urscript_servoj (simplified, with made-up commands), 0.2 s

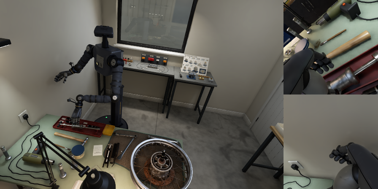R joints 22 30 -48 136 -19 -98 127, 497 -131 344, 71 41 -57, 50 -87 0, 78, tips 15 0 124, 21 93 126, 4 93 125, -12 94 122, -28 95 107. L joints 22 25 -40 92 -3 -83 76, 547 230 93, 1 0 -100, -79 -62 -1, 48, tips 15 -15 124, 21 -78 126, 4 -78 125, -13 -79 121, -27 -81 109. Torso joints 823. Base. Camera 981 1347 1157, -64 -54 -54, -69 71 11
right: servoj([0.3903, 0.5262, -0.8391, 2.3743, -0.3350, -1.7107, 2.2097])
right: rq_move(48)
right: set_thumb([0.015, 0.000, 0.124])
right: set_index([0.021, 0.093, 0.126])
right: set_middle([0.004, 0.093, 0.125])
right: set_ring([-0.012, 0.094, 0.122])
right: set_little([-0.028, 0.095, 0.107])
left: servoj([0.3875, 0.4401, -0.7026, 1.5970, -0.0510, -1.4535, 1.3282])
left: rq_move(129)
left: set_thumb([0.015, -0.015, 0.124])
left: set_index([0.021, -0.078, 0.126])
left: set_middle([0.004, -0.078, 0.125])
left: set_ring([-0.013, -0.079, 0.121])
left: set_little([-0.027, -0.081, 0.109])
set_torso([0.823])
set_base([0.000, 0.000, 0.0000])

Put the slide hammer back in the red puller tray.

right: set_index([0.021, 0.093, 0.125])
right: set_middle([0.004, 0.093, 0.124])
right: set_ring([-0.013, 0.094, 0.121])
left: servoj([0.3774, 0.4305, -0.7014, 1.5672, -0.0625, -1.4221, 1.3446])
left: rq_move(128)
left: set_index([0.021, -0.079, 0.126])
left: set_ring([-0.013, -0.079, 0.122])
set_base([0.000, 0.000, 0.0003])
